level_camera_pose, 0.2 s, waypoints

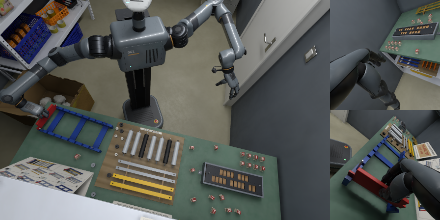R -695 1081 447, 1 100 -4, 95 -2 -31, 6, tips 16 35 123, 24 57 125, 6 58 124, -13 42 57. L 452 854 556, 0 100 0, -69 0 72, 96, tips 17 13 122, 29 -106 123, 6 -107 125, -18 -107 121. Base. Camera 1178, 8 90 43, 100 -9 0
R326770362501600496595498469006t500500500i500500500m500500500r500500500 L613713389500600500431500572096t500500500i500500500m500500500r500500500 B500500500

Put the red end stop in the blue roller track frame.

R326773361502600498595498469000t502516495i499491497m500494498r500499500
